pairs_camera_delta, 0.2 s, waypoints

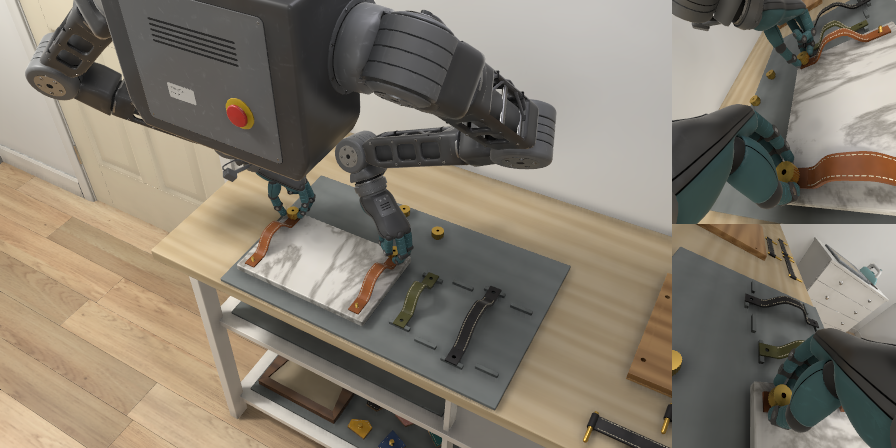R 120 54 1447, 5 73 68, 49 58 -65, 23, tips 15 28 125, 24 66 126, 6 66 126, -10 41 66. L -97 -30 1553, 6 72 69, -100 0 8, 24, tips 15 -28 125, 23 -66 126, 7 -67 126, -10 -40 66. Base. Camera 1094, -6 -73 -69

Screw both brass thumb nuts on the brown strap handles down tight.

R: position x=+1 y=+0 z=+0 rotation rx=-0.5 ry=-6.1 rz=-5.8 grip=-17 thumb thumb_x=+0 thumb_y=+3 thumb_z=+0 index index_x=+0 index_y=-4 index_z=+0 middle middle_x=+0 middle_y=-3 middle_z=+0 ring ring_x=+0 ring_y=+0 ring_z=-1 | L: position x=+1 y=+0 z=+0 rotation rx=-0.2 ry=-5.0 rz=-4.6 grip=-6 thumb thumb_x=+0 thumb_y=-2 thumb_z=+0 index index_x=+0 index_y=+3 index_z=+0 middle middle_x=+0 middle_y=+3 middle_z=+0 ring ring_x=+0 ring_y=+0 ring_z=+0 | base forward=+0 left=+0 turn_left=+0.0
